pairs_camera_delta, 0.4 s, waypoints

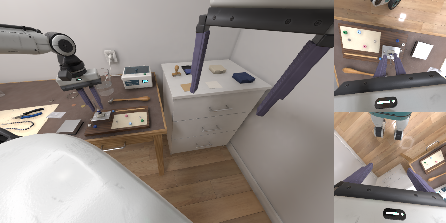R 123 -33 238, 0 72 69, -83 -39 40, 128. L -332 -22 525, 0 72 69, -89 31 -32, 24. Camera 450, 0 -72 -69

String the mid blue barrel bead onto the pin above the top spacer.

R: position x=+0 y=+0 z=+0 | L: position x=-1 y=-41 z=-43 rotation rx=+0.0 ry=-0.1 rz=+0.0
